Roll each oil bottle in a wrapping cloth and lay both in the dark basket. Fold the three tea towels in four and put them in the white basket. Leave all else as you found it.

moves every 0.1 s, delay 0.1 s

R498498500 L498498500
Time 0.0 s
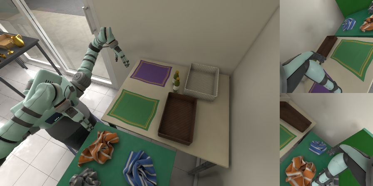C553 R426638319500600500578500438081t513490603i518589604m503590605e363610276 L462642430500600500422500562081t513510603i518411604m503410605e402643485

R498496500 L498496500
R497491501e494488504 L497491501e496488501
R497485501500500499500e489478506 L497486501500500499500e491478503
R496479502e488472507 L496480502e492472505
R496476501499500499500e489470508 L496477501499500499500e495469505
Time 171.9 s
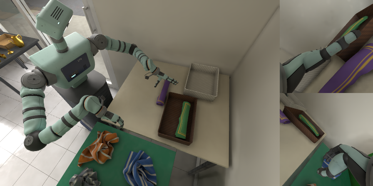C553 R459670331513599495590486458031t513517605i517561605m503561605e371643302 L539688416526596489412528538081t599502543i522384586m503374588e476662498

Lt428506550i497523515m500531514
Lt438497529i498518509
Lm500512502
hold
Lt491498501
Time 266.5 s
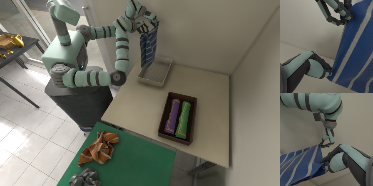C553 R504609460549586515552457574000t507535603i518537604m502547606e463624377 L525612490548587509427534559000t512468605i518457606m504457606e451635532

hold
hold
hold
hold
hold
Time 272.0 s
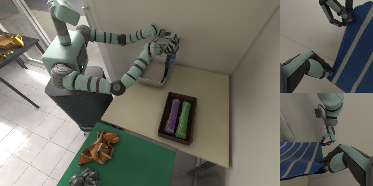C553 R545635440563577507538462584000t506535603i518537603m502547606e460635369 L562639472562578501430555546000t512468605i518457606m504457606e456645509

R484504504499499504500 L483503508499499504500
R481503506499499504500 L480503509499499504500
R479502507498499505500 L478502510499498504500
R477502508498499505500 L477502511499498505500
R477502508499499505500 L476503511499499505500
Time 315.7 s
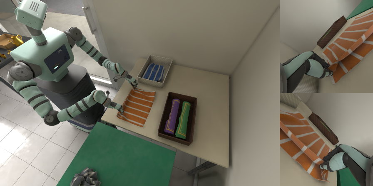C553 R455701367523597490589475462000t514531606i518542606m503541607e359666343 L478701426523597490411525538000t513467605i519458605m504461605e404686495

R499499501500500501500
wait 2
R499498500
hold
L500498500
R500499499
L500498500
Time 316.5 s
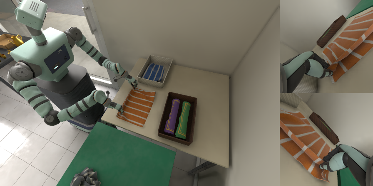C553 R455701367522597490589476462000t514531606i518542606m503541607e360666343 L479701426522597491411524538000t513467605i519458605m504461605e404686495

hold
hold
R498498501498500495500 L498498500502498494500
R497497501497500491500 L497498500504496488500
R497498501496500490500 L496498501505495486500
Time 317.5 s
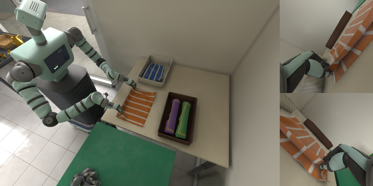C553 R455700367544588481581452466000t514531606i518542606m503541606e354671343 L478701426552585507419548533000t513468605i519458605m504461605e399689494

R498498501498500494500 L498498501503497492500
R499498501 L499499501501499497500
hold
hold
hold
Ri496473483m502485490 Lt502476490i497516493
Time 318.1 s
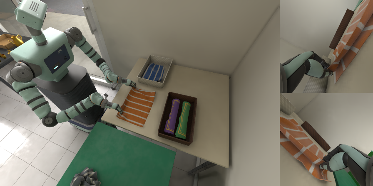C553 R455700368550584479577446467000t514531606i518542606m503541606e352673344 L478701426560579512423555532000t513468605i519458605m504461605e398689494

Rt503532483i498482490m501492494 Lt501484493i498509496m500501498
Rt500510495i499500498m500506498 Lt500499498i499495500m499491500
R499499500t499493499i500513500m500512499 Lt500509499i500486500m499485500
Rt499489500i500515500m501518501 Lt500512500i500483501m500486500
Rt499487500i500513500m501514501 Lt500511500i500488499m500489500
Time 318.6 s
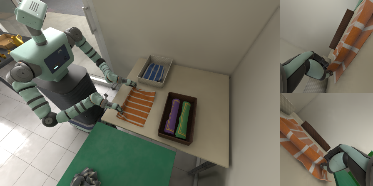C553 R455701368550584479577446467004t513531604i518549605m503547604e352673344 L478701426560579512423555532008t513471604i518451605m503450605e398689494

Rt500493500i500505500m500507501 Lt500505500i500496499m500495500
Rt500498500 Li500500499
Ri500499500
Rm500499500
R498498501 L498498501
hold
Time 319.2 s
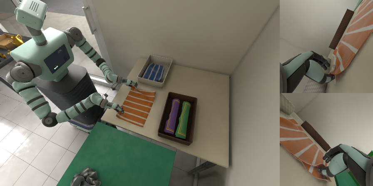C553 R455701368550584479577446467023t513522604i518557605m503557605e352673344 L478701426560579511423555532023t513479604i518443605m503443605e398689494

R498498501 L497499501
R494498503 L494499502
R489497504e495500497 L490498504
R487497505 L487497505
R488496506 L487497505500501501500
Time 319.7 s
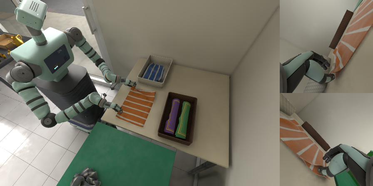C553 R451700369550584479577446467022t513522604i518557605m503556605e350673343 L475700427560579511423555532023t513479604i518443605m503443605e396690495

R491493504501500503500 L491494503499505505500
R495489502503500507500 L495488502498510509500
R498483500504500509500 L497481501497512511500
R498477500504500510500 L498474500497512511500e516492508
R498471499503500509500e513487495 L498468498497512511500e520490504
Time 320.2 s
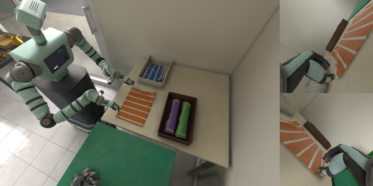C553 R448695370541590483583456465022t513522604i518557605m503556605e349673342 L471695428550587501421545542023t513479604i518443605m503443605e396690500

R498470499503500508500 L497466497497512510500
R499480499502500505500 L498478498498508506500
L499492499
L499497500
R499498500500500500500
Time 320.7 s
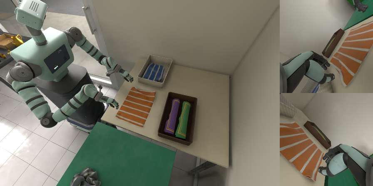C553 R447686370532594486586465464022t513522604i518557605m503556605e354668341 L470684427539592492423537552023t513479604i518443605m503443605e404686501

hold
B501500500
B508501495
B520503485
R502501500 B534504475
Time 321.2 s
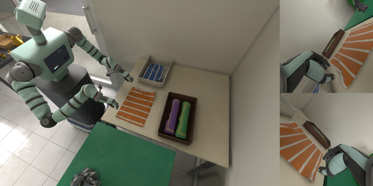C553 R448685368532594486586465463022t513522604i518557605m503556605e354668340 L471684425539591491424538553023t513479604i518443605m503443605e405686500

B544505468
B551506464
B554506462
B553506462
B546506466
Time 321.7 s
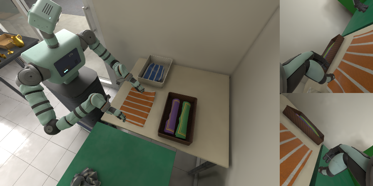C553 R462686344529594482581466452022t513522604i518557605m503556605e364668329 L493685397537592486431537562023t513479604i518443605m503443605e434686482

L497497501 B536505474
B524503483
hold
hold
hold
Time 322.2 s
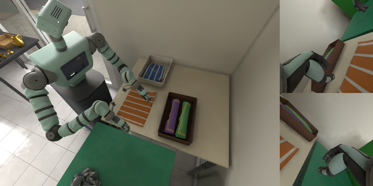C553 R467686330528594480577466446022t513522604i518557605m503556605e369669321 L502685381536592484436537567023t513479604i518443605m503443605e452687467

hold
hold
hold
hold
hold
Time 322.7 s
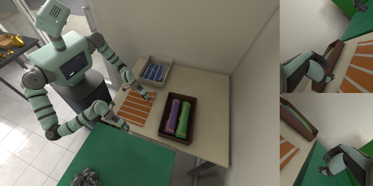C553 R467686330528594480577466446022t513522604i518557605m503556605e369668322 L501685381536592484436537567023t513479604i518443605m503443605e452686468

hold
hold
R493499509501498502500t500497500i500503500m500503500 L499499493502507502500t500503500i500497500m500497500
R486499519502497503500m500504500 L498499485503513503500t500506500i500494500m500494500
R484499522502496503500t500497500 L497498483504515504500
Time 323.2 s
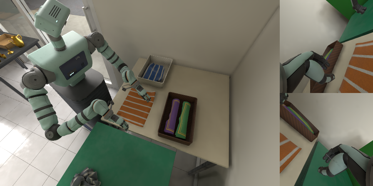C553 R465686333527595481579467447025t512521604i518558605m503558605e369669322 L501685379534593483440535572026t513480604i518441605m503442605e453686467

R485499521502496504500 L496499484504516504500
R486500519502496504500 L497499484504516504500
R486501519502496504500e498503502 L498500484504516504500
R487501518502496504500e500502502 L497500484504516504500
R488501517502496504500e500503503 L497500485504516504500
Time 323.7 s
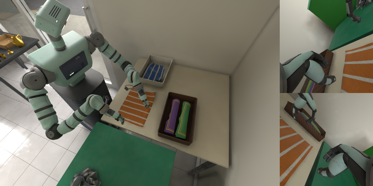C553 R457687344522597487584475452029t512519604i518560605m503560605e367672324 L499685370522596483462524589035t513484604i518437605m503437605e462678464

R489501516502496504500e500503504 L497500485504516504500
R490501516502496504500e500503504 L497501486504515504500
R491502515502496504500e501502503 L497501486503515504500
R492502513502496504500 L497502486503516504500
R493502512502496504500 L497502486504516504500
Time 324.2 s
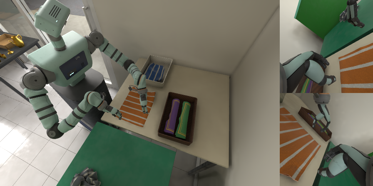C553 R452688353515598492589483458029t512519604i518560605m503560605e366674326 L497687361509599486489515598035t513484604i518437605m503437605e469670457

R494503512503496504500 L497502487504515504500
R494503510502497503500 L497502488503513503500
R495503509501498502500 L496504488503512501500
R495505509501499502500 L496506488503511500500
R496507509501499502500 L496508488502511500500
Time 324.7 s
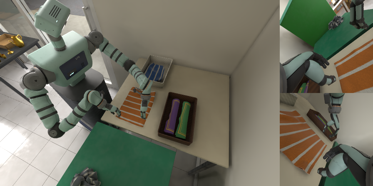C553 R449691359510599496592489463029t512519604i518560605m503560605e366676328 L496690354501600492515508599035t513484604i518437605m503437605e472662447

R496508508501498502500 L496510489502511500500
R497508507501498502500 L496511490503511500500
R498508506500498502500 L497512490503511500500
R498508505 L497511491502510501500
R499505503500499501500 L497506495501506500500
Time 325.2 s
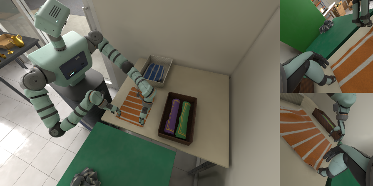C553 R448696362506600497594493466029t512519604i518560605m503560605e366677329 L494697348499600497535503593035t513484604i518437605m503437605e469656435

hold
hold
L499498502500500500500
R499498501
hold
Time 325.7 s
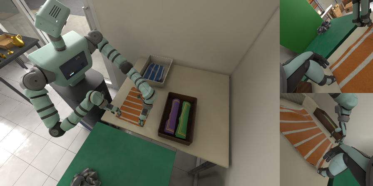C553 R447697363505600497594494466029t512519604i518560605m503560605e365678330 L494699347499600497539503592035t513484604i518437605m503437605e468654431

R499499501 L499498501
R500502501 L499500501
R500506501 L499503501
R499507501 L499505501
R499506501 L498505501
R499507501 L498505502
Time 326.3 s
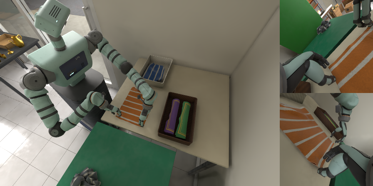C553 R447700363505600497594494466029t512519604i518560605m503560605e365678330 L494700347499600497539503592035t513484604i518437605m503437605e468654430

R500507501 L499505502
R500507501 L499505502
R499506501 L499504501
R499503500 L499502501
hold
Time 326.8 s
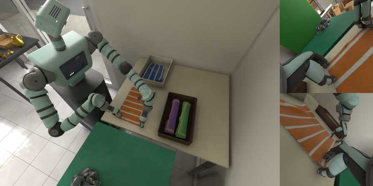C553 R448704363506600497594494466029t512519604i518560605m503560605e363679330 L494704347499600497539503592035t513484604i518437605m503437605e467655430

hold
hold
R501501500t500505500i500495500m500495500 L500499502t500494500i500504500m500505500
hold
R502501500i500495500m500495500 L500499503m500505500
Rt500505500i500495500m500495500 Lt500495500i500504500m500505500
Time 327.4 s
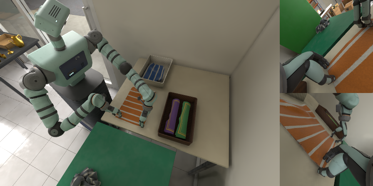C553 R448704363505600498594494466025t512520605i518557605m503557605e363679330 L494704347499600498539503592029t513481604i518440605m503440605e467654430

R502501500t500505500i500495500m500495500 L500499502t500496500m500505500
R502501499t500505500i500495500m500495500 L500499502t500496500i500504500m500505500
R502501499t500506500i500494500m500495500 L500499502t500496500i500504500m500505500
Rt500506500i500494500m500495500 L500499502t500496500i500504500m500505500
R501501500t500507500i500494500m500494500 L500499503t500496500i500504500m500505500
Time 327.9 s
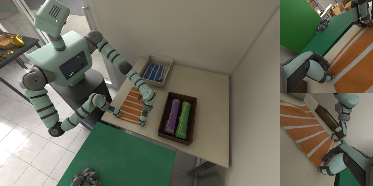C553 R449704363505600498594494466014t512524605i518550606m503551605e364679330 L494704348499600498539503592017t513476605i518444605m503448605e467655430

R502501500t500508499i500493499m500494499e502497497 Lt499495500i500504500m500505500
Rt500509499i500492498m500494499 L499500502t499495500i500504500m500505500
R501501500t501508499i500493498m500494499 L500500502t500495500i500505500m500505500
R501500500t501507500m500495500 L500499503t500495500i500505500m500505500
R501501500t501503499m500499500 Lt500495500i499505500m500506500
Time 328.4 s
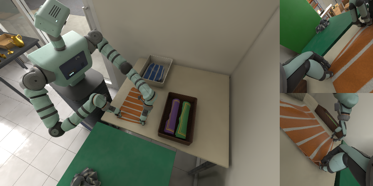C553 R450704362506600497594494466001t512530605i518542605m503545606e365678330 L495704349499600498539503592005t513470605i518450605m503455606e467655431

R501501500t501512496i499495498m501496498 Lt500494499i499506500m500507499
Rt503528488i498485493m501491495 Lt500493500i500506500m500504499
Rt506539478i497477487m501486493 Lt500497499i500507499m500502498
Rt507542475i497474485m501485492 Li500508498m501502498
Lt500486495i499508497m501508497
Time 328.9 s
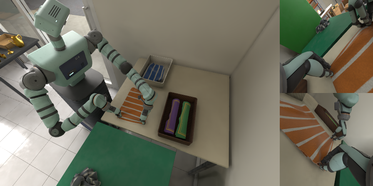C553 R450704362506600497594494466000t511531605i517541605m504543605e366678330 L495704349499600497539503592001t513469606i518455606m503457607e467655432

Ri497476485 Lt501478492i498512495m501510496
R499500501t508542474i497476485m501485491 Lt502472489i498515493m501512494
R500495501 L500495502
R500490502 L500489503
R500486503 L500485503
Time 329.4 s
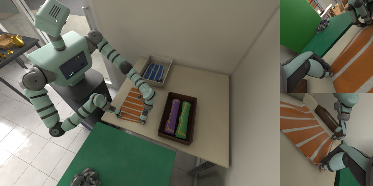C553 R450703362505600497594494466000t511532605i518539604m504543606e366678330 L495703349499600498539503592000t513469606i517457606m505457607e468656432

R500485504 L499484503
R500485504 L499484503
R500486503 L499486503
R500491502 L499491502
hold
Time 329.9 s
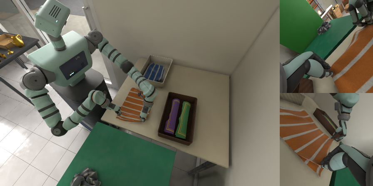C553 R451696364505600498594494466000t509536604i518538604m504540604e369677331 L495696350499600497539503592000t513469606i517457606m505457607e470655434

hold
hold
R502503497500501500500
R505508494500502500500
R506511493500503500500
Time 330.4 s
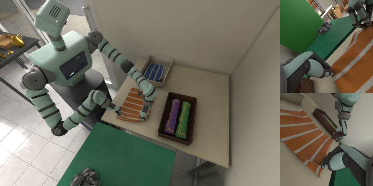C553 R452697363505600498594494465000t509536604i518538604m504540604e369677331 L495696350499600497539503592000t513469606i517457606m505457607e470655434

R506511493501503500500
R505510493
R505509494500502500500
R503505496
hold
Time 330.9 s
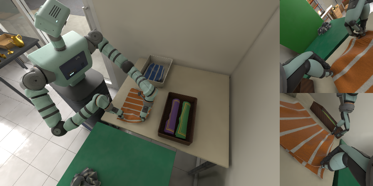C553 R455703359505600498592495461000t509538603i517536603m504541605e369677331 L495696350499600497539503592000t513469606i517457606m505457607e470655434

Rt509534477m501486492
R499498501
Rt509531479i498486490
Rm501484491
Rt508525484i499491494m501488493
R498498501t505502497i501510503m500503498
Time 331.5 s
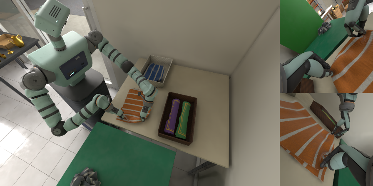C553 R455704359505600498592495461000t509542602i516530600m503544606e369677331 L495696350499600497539503592000t513469606i517457606m505457607e470655434

Rt503476503i503529506m500515500
R498498501t504471503i502535505m499517499
Rt504463504i501537506m500512500
R498498501t506457504i500540505m500510499
R498497501t507470501i499527500m500506500
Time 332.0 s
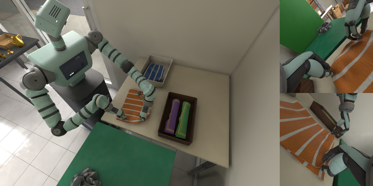C553 R455703359505600498592495461027t511520604i518559605m503561605e368677331 L495696350499600497539503592000t513469606i517457606m505457607e470655434

Rt501495500i500505500e502497497
R499498501t500506501i500495501
R498498502t499509501
Rt499506500i500495500
R498498501 L499498502
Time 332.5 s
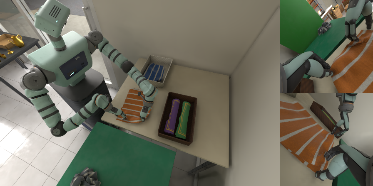C553 R454703359505600498592495461044t514510605i517568605m503566605e368677330 L495696350499600497539503592000t513469606i517457606m505457607e470655434

hold
R499498501
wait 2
R499499501500500501500
R500501500502500505500
R501503500503500508500
